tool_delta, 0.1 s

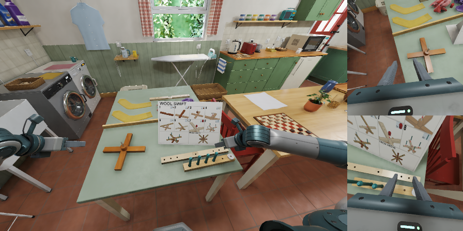R 279 562 405, -13 87 48, 97 0 25, 53. L -468 461 333, -1 81 59, 100 0 2, 56. Base. Head -10 40. Camera 682, 0 65 76, 100 0 0

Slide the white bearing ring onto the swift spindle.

R461553499494500510500 L500500500500500500500 B500500500 E500500
